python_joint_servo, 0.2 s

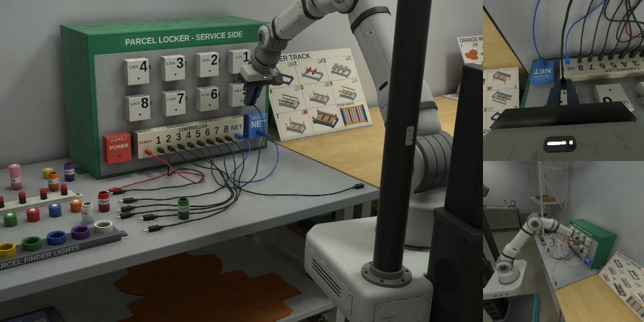R joints -10 33 86 4 33 -7, 746 130 189, 46 12 -88, -25 97 0, 11. Torso joints 448. Base. Camera -940 721 618, 90 -30 -33, -31 -95 2
arm.servo_j([-0.176, 0.580, 1.497, 0.066, 0.574, -0.127])
arm.gripper.move(0.011)
torso.move(0.448)
base.move(0.000, 0.000, 0.000)

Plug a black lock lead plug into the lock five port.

arm.servo_j([-0.175, 0.605, 1.457, 0.074, 0.589, -0.142])
arm.gripper.move(0.000)
